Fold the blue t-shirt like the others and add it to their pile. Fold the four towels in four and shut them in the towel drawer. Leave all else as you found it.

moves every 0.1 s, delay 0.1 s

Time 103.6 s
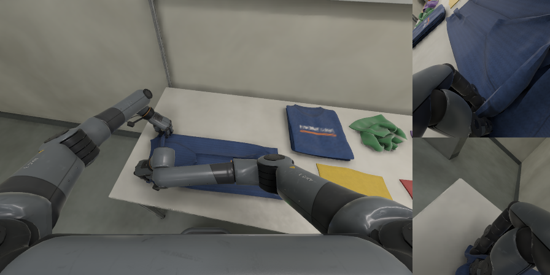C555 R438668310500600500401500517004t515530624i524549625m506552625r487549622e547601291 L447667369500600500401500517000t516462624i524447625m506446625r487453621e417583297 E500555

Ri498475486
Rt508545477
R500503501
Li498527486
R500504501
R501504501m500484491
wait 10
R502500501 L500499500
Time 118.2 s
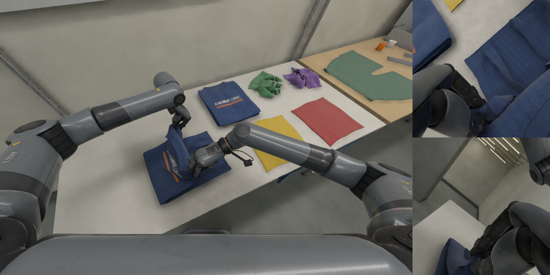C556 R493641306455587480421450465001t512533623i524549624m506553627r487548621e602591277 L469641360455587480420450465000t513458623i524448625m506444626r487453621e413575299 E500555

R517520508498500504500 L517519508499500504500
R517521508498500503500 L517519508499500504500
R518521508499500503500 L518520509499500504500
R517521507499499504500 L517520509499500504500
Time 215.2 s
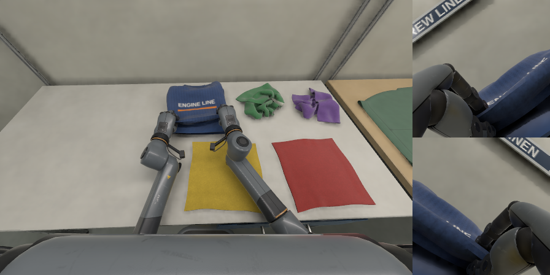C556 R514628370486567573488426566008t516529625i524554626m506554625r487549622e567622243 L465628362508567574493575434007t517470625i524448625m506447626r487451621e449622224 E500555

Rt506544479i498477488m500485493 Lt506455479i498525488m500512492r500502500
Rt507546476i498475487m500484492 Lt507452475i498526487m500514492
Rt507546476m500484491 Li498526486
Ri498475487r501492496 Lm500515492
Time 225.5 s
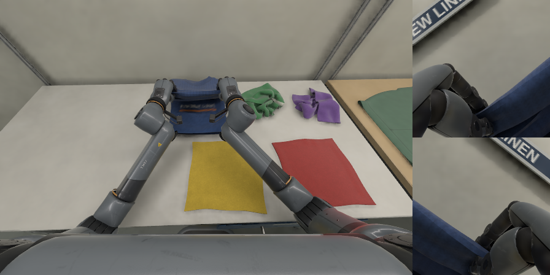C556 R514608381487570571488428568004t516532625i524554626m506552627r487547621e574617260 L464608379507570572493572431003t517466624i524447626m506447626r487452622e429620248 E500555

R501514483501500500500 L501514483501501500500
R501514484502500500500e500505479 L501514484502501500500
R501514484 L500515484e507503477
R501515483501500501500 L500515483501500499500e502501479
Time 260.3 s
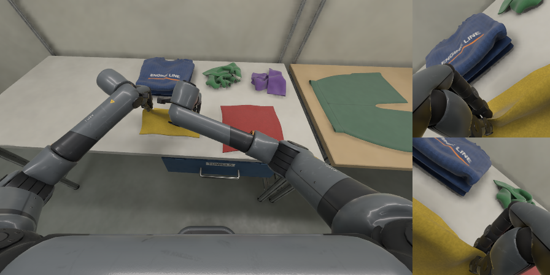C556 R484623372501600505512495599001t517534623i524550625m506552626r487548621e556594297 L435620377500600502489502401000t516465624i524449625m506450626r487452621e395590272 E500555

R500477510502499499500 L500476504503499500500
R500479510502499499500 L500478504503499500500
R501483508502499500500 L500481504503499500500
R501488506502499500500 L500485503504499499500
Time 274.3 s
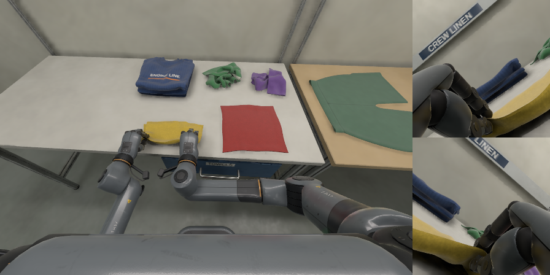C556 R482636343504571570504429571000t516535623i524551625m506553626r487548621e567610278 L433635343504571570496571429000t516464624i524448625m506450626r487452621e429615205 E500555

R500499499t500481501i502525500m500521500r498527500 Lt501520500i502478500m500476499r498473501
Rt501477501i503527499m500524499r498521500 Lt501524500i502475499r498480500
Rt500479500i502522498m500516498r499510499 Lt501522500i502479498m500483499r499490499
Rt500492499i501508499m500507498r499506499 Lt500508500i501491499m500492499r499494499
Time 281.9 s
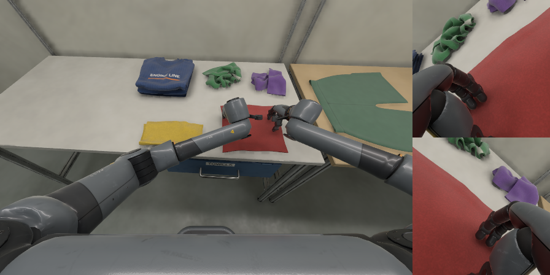C556 R579640367501600504501496600051t517513624i527581625m506581624r484581621e620573263 L530640368500600502498502400052t517488623i527419625m506419624r484419621e454598292 E500555

L500500500
R500500500
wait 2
R500501500 L500502500
R500503500 L500503500
R500504500499500500500 L500504500
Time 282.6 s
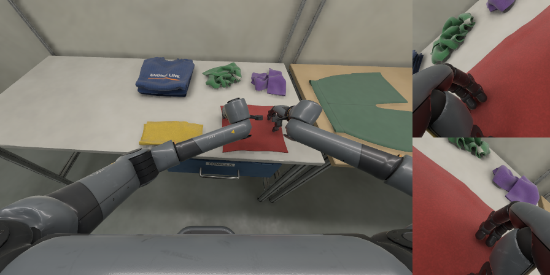C556 R579641367501600504501496600051t517513624i527581625m506581624r484581621e620574263 L530641368500600502498502400052t517488623i527419625m506419624r484419621e454598292 E500555

R500504500 L500504500
R500505500
Rt500499500 L500504500
R500505500
hold
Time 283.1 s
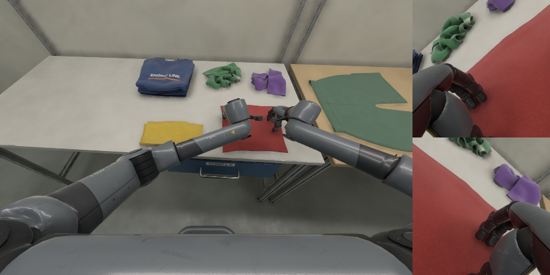C555 R579642367501600503501497600051t516513624i527581625m506581624r484581621e620574264 L531641369500600502498502400052t517487623i527419625m506419624r484419621e454598293 E500555

hold
L500505501
Rt501499500 Lt500500501m500500501
hold
Rt501498500
L499505500i500499500
hold
Rt500502500i500497500m500498500r500497500 Lt500498500i500503500m500503500r500503500
Rt500505500i500495500m500495500r500495500 Lt500496499i500505500m500506499r500505500
hold
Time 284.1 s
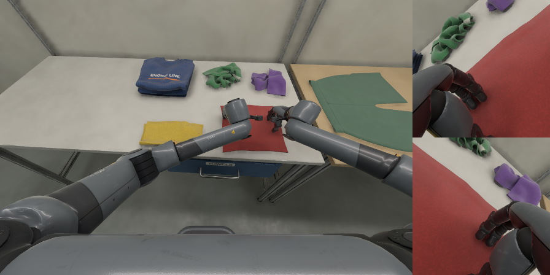C555 R579642367501600503501497600050t517513623i526579625m506580624r484580621e620574264 L531641369500600502498502400050t516487624i527420625m506420625r484420621e454598293 E500555

Ri500495500m500495500r500495500 Lt500495500i500505500m500506500r500505500
R501505501t501505500i500495500m500495500r500495500 Li500505500m500505500r500505500
Ri500495500r500495500 Lt501495500i500505500m500505500r500505500
Ri499495500m500496500r500495500 Li500505500m500505500r500505500
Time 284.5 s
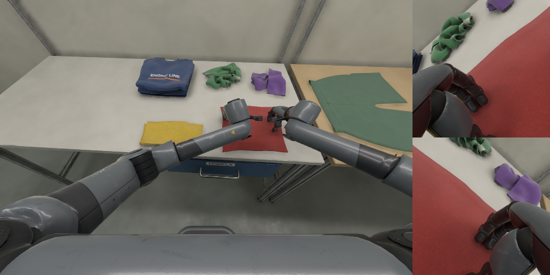C555 R579642367501600503501497600041t517515623i526573625m506574624r485574621e620574264 L531641369500600502498502400042t516485624i526426625m506427625r485427621e454598293 E500555

Rt500505500i499494500m500496500r500495500 Lt501495500i500505500m500505500r500505500
Rt500505500i499494500m500496500r500495500 Lt500495500i500505500m500505500r500506500
Rt500505500i499494500m500496500r500495500 Lt500495500i500505500m500505500r500506500
Rt500505500i499494499m500496500r500495500 Lt500494500i500505500m500505500r501506500
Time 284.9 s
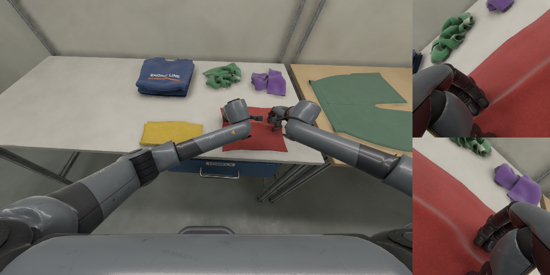C555 R579642367501600503501497600033t516518623i525567625m506569624r486567621e620574264 L531641369500600502498502400033t516481624i525432625m506433624r486433621e454598293 E500555

Rt500506500i499494499m500496500r500495500 Lt500494500i500505500m500505500r501506500
Ri499494500m500496500r500495500 Lt501494500i500505500m500505500r501506500
Rt501506500m500496500r500495500 Lt501493500i500505500m500505500r501506500
Rt501506500i500496500m500496500r500495500 Lt501493500i499505500m500505500r501506500
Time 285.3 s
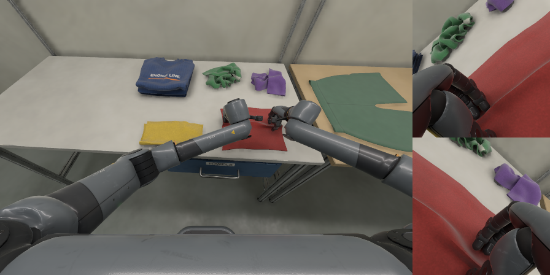C555 R579642367501600503501497600024t516521624i525560625m506564624r486561621e620574264 L531641369500600502498502400022t516477624i525437625m506439625r486441621e454598293 E500555

Rt501506500i499494500m500496500r500495500 Lt500493500i499506500m500505500r501506500
Rt500507500i499494500m500496500r500495500 Lt500493500i499506500m500505500r501506500
Rt500507500i499494500m500496501r500495500 Lt500492500i499507500m500505500r501506499
Rt500507500i499493499m500495500r500495500 Lt500496499i499507499m500506499r500505499
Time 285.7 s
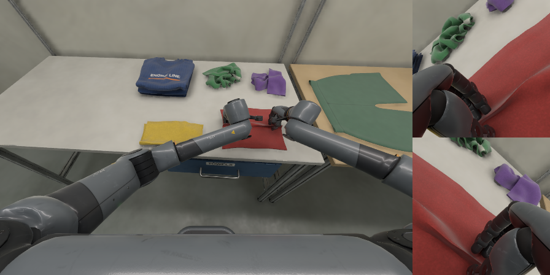C555 R579642367500600503501497600014t517527624i524555625m506559624r487555621e620574264 L531641369500600502498502400013t516472624i524443626m506444625r487448622e454598293 E500555

Rt500507500i499493499m500495500r500495500 Li499509498m500506499
Rt500503499m500494499r500495500 L499505501m500507499
R501506500500500500500m500494499 L499505501i500503499
Rm500494499 Lt501487497i499506498m500503498
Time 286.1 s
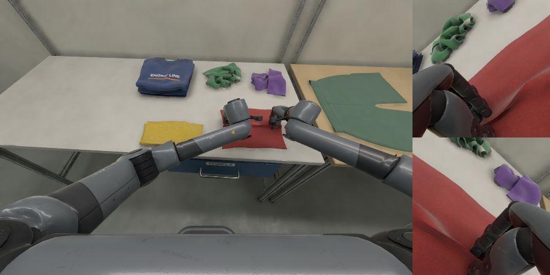C555 R579642367500600503501497600007t516529624i524550625m506554625r487549621e620574264 L531641369500600502498502400009t516473624i524447625m506448626r487452621e454598293 E500555

R501505500m500494500 Lt503471491i499515494m500507496
Rt500504500i500499500m500496500r500499500 Lt506458481i498523488m500511493
Rt502519495i499492497m500495497 Lt506457479i498525487m500513493
R501506500t504535487i499483492m500491494 Li498525487m500514492
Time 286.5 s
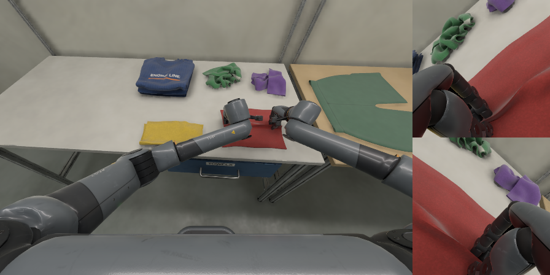C555 R579642367500600504501496600006t517528624i524550625m506551626r487548621e620574264 L531640369500600502498502400000t516465623i524449625m506447625r487452621e454598293 E500555

Rt506545478i498476487m500487492 Li498525487
Li498526487m500516492
Ri498476487 Lt507461479i498526486
Ri498475486m500485492 Li498526486
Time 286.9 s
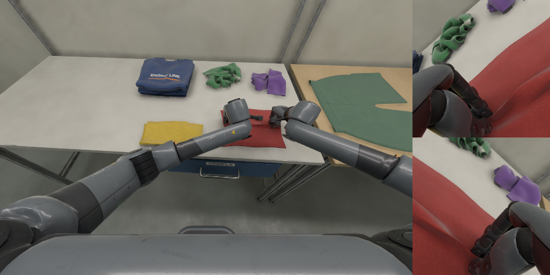C555 R579642367501600504501496600001t517533623i524549625m506552625r487547621e620574264 L531640369500600502498502400000t516464623i524450625m506447626r487452621e454598293 E500555

Rt506542478 L498506501i498526486
Lm500517491
hold
R502505500
hold
L499505501
hold
R502506500 L498506501
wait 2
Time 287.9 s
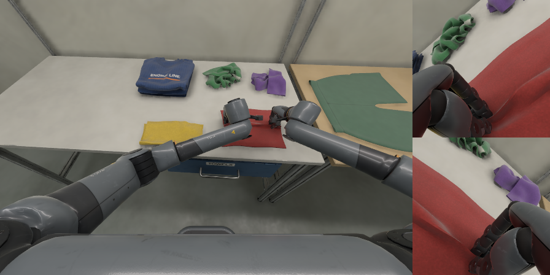C555 R579642367501600504501496600001t517533623i524550625m506552626r487547621e620574264 L531640369500600502498502400000t516464623i524450625m506447626r487452621e454598293 E500555

hold
R502501500501500500500 L499501501501499500500
R502496500503500500500 L499496501503500500500
R502489501506501500500m500484491 L499490501506500500500t507461479
R501483501508501500500 L499484501509500500500
R501478501509500500500 L498479501510501500500
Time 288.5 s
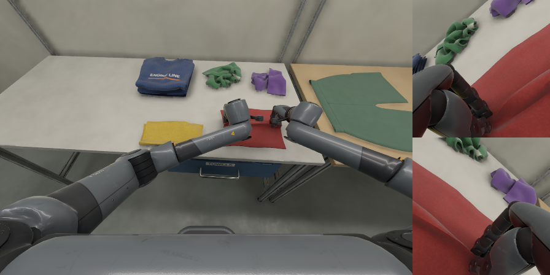C556 R578638367500599510502490599001t517533623i524549625m506553626r487547621e621574259 L531637369500600509499509400000t516463623i524450625m506447626r487452621e452599292 E500555

R501477502510500500500 L499478503511501500500
R502478503511501500500 L500479504511501500500
R502479504511501500500 L499480505511501500500t507461479
R502479505512501499500 L499479506512500500500i498527486
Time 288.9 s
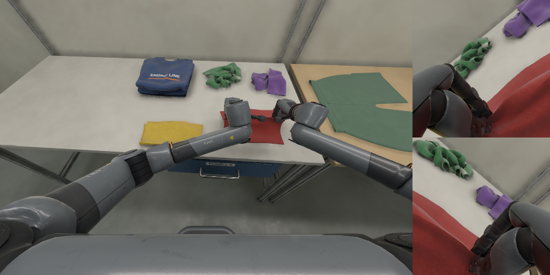C556 R579628369500597525503475597001t517534623i524550625m506553626r487547621e623574255 L531627371501597525497525403000t516463623i524450625m506447627r487452621e449598292 E500555

R502480505512501499500i498474486m500483491 L499479506513500500500e493496504
R502479507513501499500e499508492 L499480508513501500500m500518490e492495505
R502479509514501499500 L499480510513501500500t507460478e494495505
R502481510513501499500 L499481510513501500500
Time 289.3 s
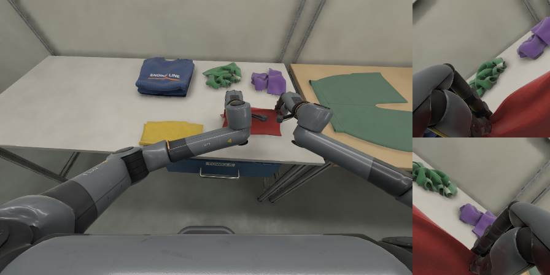C556 R579619372502590543504457590001t517534623i524550625m506553627r487547621e622577252 L531618375502590543497543410000t516463623i524450625m506447627r487452621e447597294 E500555

R502483511513501499500t506542478m500482490 L499483511513501500500m500518490
R503487511513500499500 L499487512513501500500
R503490512514501499500 L499490513513501499500
R503494513514501499500 L499494514513500499500
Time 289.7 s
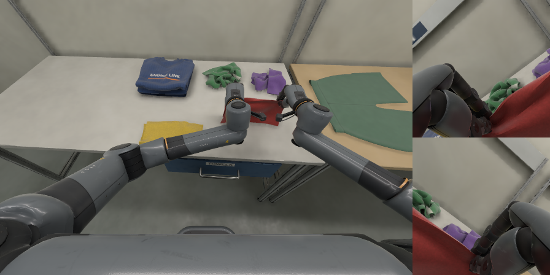C556 R579612377503580559503441580001t517534623i524550625m506554627r487547621e617587250 L531610380503580560497560420000t516463623i524450625m506447627r487452621e445595295 E500555

R503497513513501499500 L498497515513500500500
R503499512512501499500 L499499514512501500500
R503500511511501499500 L498500513511501500500
R503501509509501500500 L498500511509500500500
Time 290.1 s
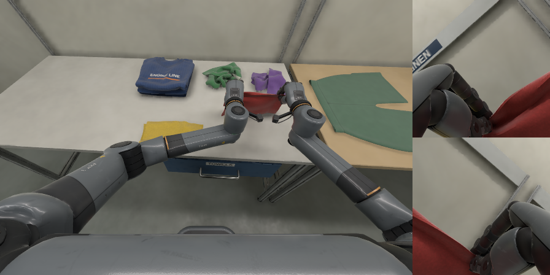C556 R579610383504568573504427568001t517535623i524550625m506554627r487547621e606601249 L531609386504568573497573432000t516463623i524451625m506447627r487452621e446594296 E500555

R503502507506501500500 L498501508506500500500
L498501505503500500500
R502500501
hold
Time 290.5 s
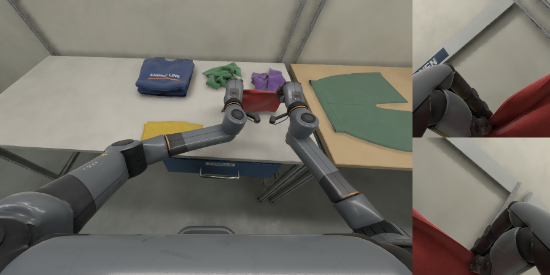C556 R579610386504563578504422562001t517535623i524550625m506554627r487547621e601606249 L531608389504562578497578438000t516463623i524450625m506447627r487452621e447593297 E500555

hold
R502503498e498501497 L497504499
R502508496501500499500e495505494 L497508497
R502511493e490510491 L497512494
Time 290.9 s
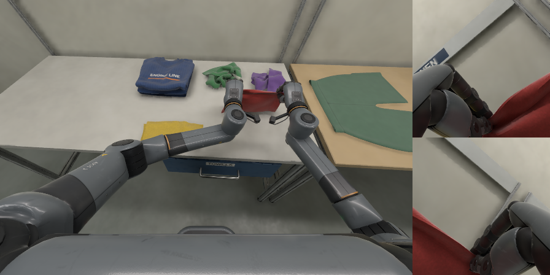C556 R579611386504562578504422562001t517535623i524550625m506554627r487547621e600608248 L531610388505562578497578438000t516463623i524450625m506447627r487452621e447594296 E500555

R502513491e486512488 L497514492501500501500
R502511487e486511485 L497514489
R502510484e488509482 L496512485
R501508481e491507480 L496509482500499500500
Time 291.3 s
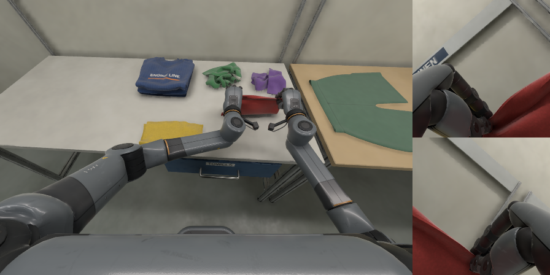C556 R579616381504562579503421562001t517535623i524551625m506554627r487547621e594612241 L531615384505561579496579439000t516463623i524450625m506447627r487452621e445597294 E500555

R501507479e492506478 L496508480e492506495
R501506478e491505477 L496508479
R501506478e490505477 L496508479
R502507479e489505478 L497508480
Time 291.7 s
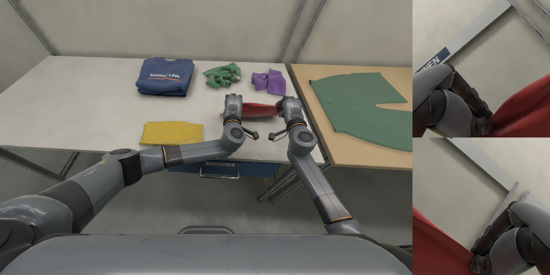C556 R579619372504562579503421562001t517535623i524551625m506554627r487547621e591614232 L531618375505561579497579439000t516463623i524450625m506447627r487452621e442600291 E500555

R502508479e490503478 L497509480
R501508480499501499500e497499480 L496509481499499501500
R501508481e506493481 L496511481
R501509481 L496511481499500501500
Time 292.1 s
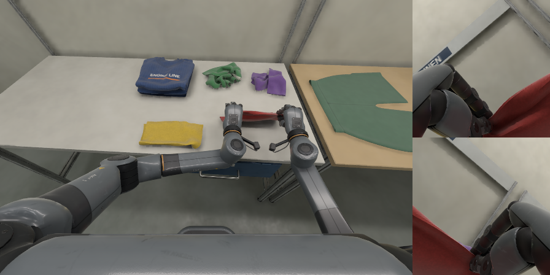C556 R578622363505562578503422562001t517535623i524551625m506554627r487547621e590613223 L530621366505562578497578438000t516463623i524450625m506447627r487452621e440603288 E500555

R501509481499500500500 L496511482
R501510481 L496512482499499501500
R501510481499500500500 L496512481498499501500
R501509481499500500500 L497511481
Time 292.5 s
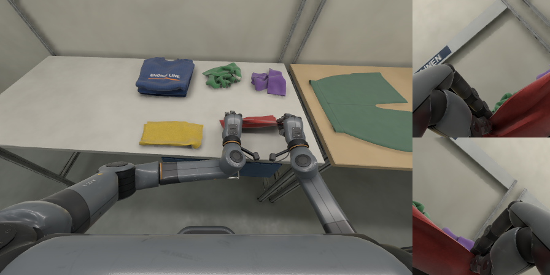C556 R578627355505563577503423563001t517535623i524551625m506554627r487547621e594609216 L530626357504563577497578437000t516463623i524450625m506447627r487452621e438606284 E500555

R501508481499500500500 L497510482498499501500
R501509480498500500500 L497510481497499501500
R501509480497500500500 L497510481497500501500e495504494
R501509480497500500500 L496510481497500501500
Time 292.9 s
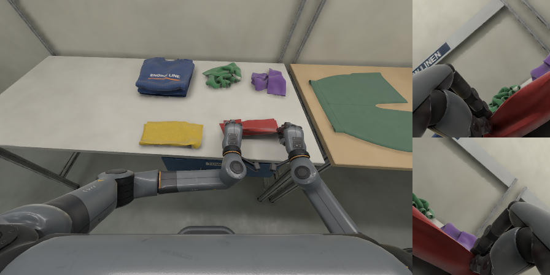C556 R577631346504566575503424565001t517535623i524550625m506554627r487547621e597605209 L529630349504566575496575434000t516463623i524450625m506447627r487452621e437608280 E500555

R501508481497501500500 L496510481497500501500
R501508483497501500500 L496510483497499501500
R501506484497500500500 L497508485497499501500
R501505487 L497507488497499501500
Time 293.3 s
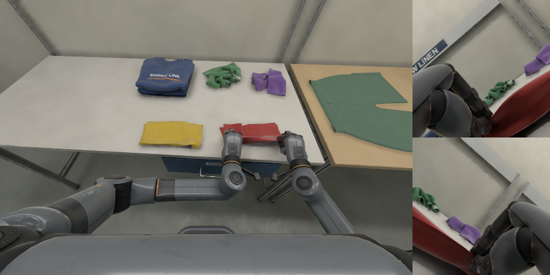C556 R577635338504569572504428569001t517535623i524550625m506554627r487547621e597601203 L529634341504569573496573431000t516463623i524450625m506447627r487452621e436611277 E500555

R500504491498500500500 L498504491
L499503496499500500500
hold
R501500500
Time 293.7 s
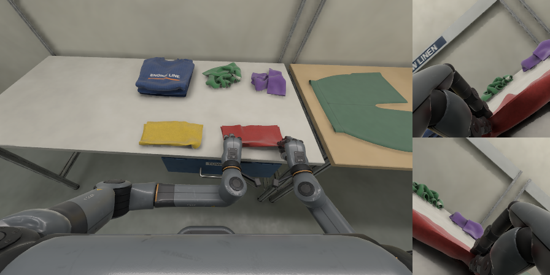C556 R577636335504571571504429570001t517535623i524550625m506554627r487547621e597600201 L528635338504570571496571430000t516463623i524450625m506447627r487452621e436611276 E500555

hold
Rt506540480i498474486 Lt507461479i498525486
Rt503527488i499487494m500492494r499508501 L499500500t504474489i499512494m500507494r499492502
Rt501500499i501512501m500511498r498520502 Lt502503499i501490500m500484500r498482502
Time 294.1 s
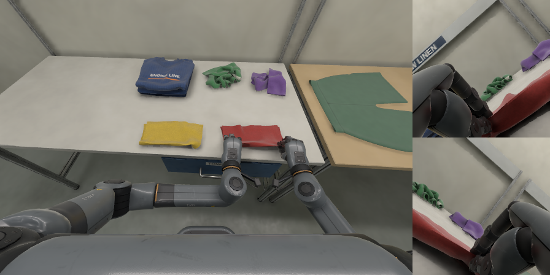C556 R577636335504571571504429570001t517535623i524551625m506554627r487549621e597600201 L528635338504570571496571430000t516462623i524449625m506447627r487451621e436611276 E500555

R500500500t500479501i503529501m500523498r497531501 Lt501524501i503473500m500478498r498473501
Rt500474501i503528499r498522499 Lt501529501i503471499m500475498
Ri502521498m500517499r499510498 L500500499i502477499m500483498r499489499
R499499499t500491499i501507498r499506499 Lt500509500i501491499m500492499r499491499
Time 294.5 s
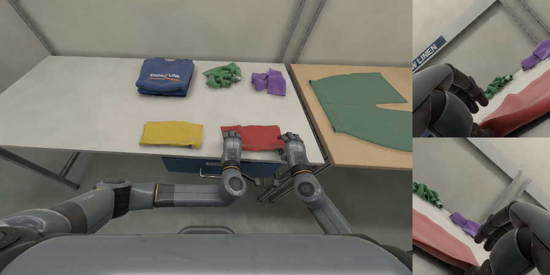C556 R577636335504571571504429570047t517514624i527580625m506577625r485576621e597600201 L528635338504570571496571430049t517486623i527420625m506421624r485425622e435611275 E500555

Lt500502500i500499500m500498500
hold
L501501500
R499500499t500501500 L501500499
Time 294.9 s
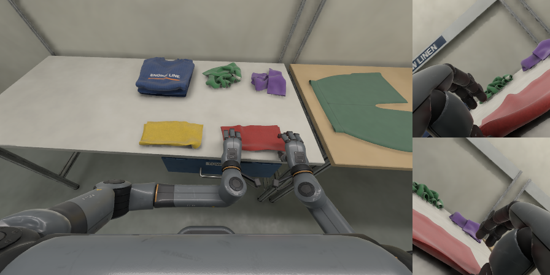C556 R577636335504571571504429570053t517512623i527581624m506581624r484581621e597600201 L528635338504570571496571430052t517487623i527419625m506419624r484419621e436612275 E500555

R499500496 L500500495
R499499491 L500500491t500502500
R499498486e501491489 L499499487e498501498
R499498483 L499498483499500500500e498501497
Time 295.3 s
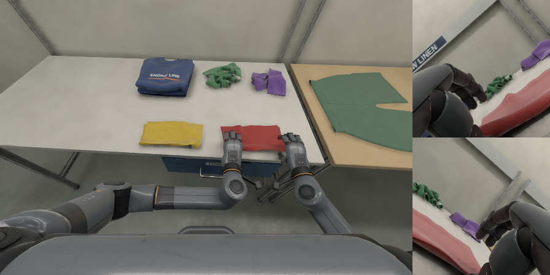C556 R576636331504571571504429570052t517513623i527581624m506581624r484581621e597598198 L528635334504571571496571430052t517487623i527419625m506419624r484418621e435612274 E500555

R499496481499500500500 L499497480e497503495
R498493480 L498495479498500500500t500500501
R498488481497500500500 L497490481497500501500t500499500
R498484484496500500500e484493479 L497486484496500501500
